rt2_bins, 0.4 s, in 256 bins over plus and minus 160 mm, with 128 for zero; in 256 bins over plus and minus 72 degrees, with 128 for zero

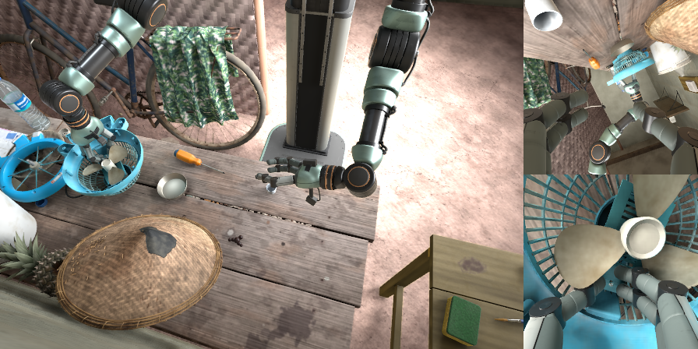R 482 -540 769, 2 -3 -100, 96 -29 3, 10, tips 0 -14 145, 12 12 146, -12 13 147. L 459 -19 834, -4 -97 -26, 86 -16 49, 50, tips 0 34 146, 12 -33 146, -12 -33 147. Camera 856 131 1497, -49 -21 -85, -28 96 -7

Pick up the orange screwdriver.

0 129 128 141 128 128 128 230 128 128 128 128 129 129 128 128 128 128 128 128 128 128 128 154 128 128 128 128 128 128 128 128 128
